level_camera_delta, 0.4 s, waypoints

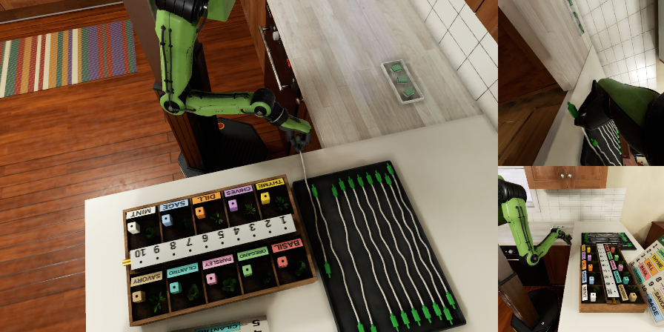R 150 975 533, 13 86 -49, 98 -6 17, 0, tips 14 39 125, 16 55 126, 6 44 67, -10 41 60. Base. Camera 1934, -2 90 43, 100 2 0

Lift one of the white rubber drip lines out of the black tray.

R494538561509497495501t501507498i502491497m500500500r500500500 B500500500
